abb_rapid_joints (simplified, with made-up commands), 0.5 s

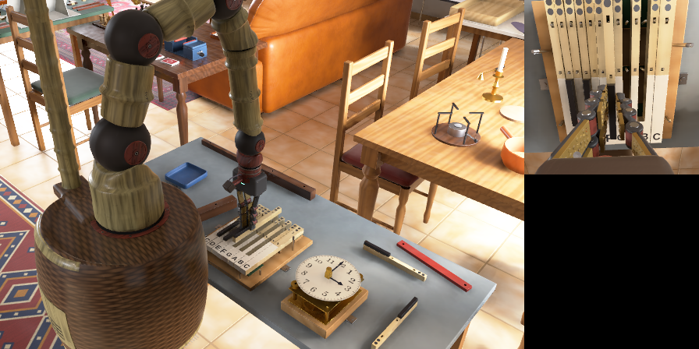R joints -4 16 51 106 -1 8 -3, 411 28 98, -1 0 -100, 15 -99 0, 10. Torso joints 342. Base. Camera -385 -969 1095, 54 64 -54, 77 -64 2
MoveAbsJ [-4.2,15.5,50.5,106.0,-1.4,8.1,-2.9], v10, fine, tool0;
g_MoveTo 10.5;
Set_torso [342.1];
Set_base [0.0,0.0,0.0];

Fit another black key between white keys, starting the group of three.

MoveAbsJ [-3.8,16.1,50.6,105.7,1.8,7.7,-6.0], v10, fine, tool0;
g_MoveTo 0.0;
Set_base [0.1,0.0,0.0];
